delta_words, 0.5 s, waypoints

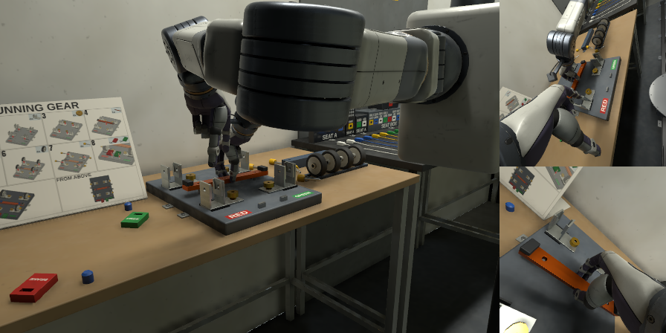R -65 284 989, 2 100 2, -63 0 78, 22, tips 16 27 124, 24 64 126, 7 64 126, -10 43 56, -22 42 51. L -61 162 721, 0 100 0, -13 0 -99, 72, tips 15 12 123, 15 -105 123, 6 -44 74, -10 -41 66, -21 -39 60. Base. Camera 1164, -1 25 97, 100 2 0

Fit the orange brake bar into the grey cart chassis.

R down 12 near 1 close 15t503530489i497485494m499486494r500499500l500500500 L right 0 close 1t500500500i501500500m500500500r500500500l500500500
